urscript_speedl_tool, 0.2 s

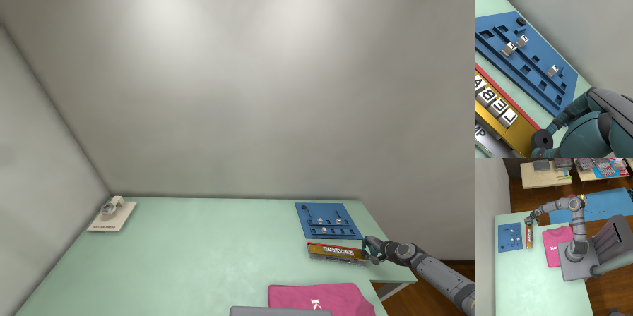R 523 715 338, 0 100 0, 15 0 99, 12, tips 13 21 104, 13 53 105, 6 38 53. Base. Camera 1576, 0 58 81, 100 0 0

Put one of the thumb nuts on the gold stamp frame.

speedl(in_tool([-0.004, 0.010, 0.017, 0.00, 0.00, 0.00]), a=5)
rq_move(255)
set_thumb([0.000, 0.000, 0.000])
set_index([0.000, 0.000, 0.000])
set_middle([0.000, 0.000, 0.000])
set_base([0.000, 0.000, 0.00])
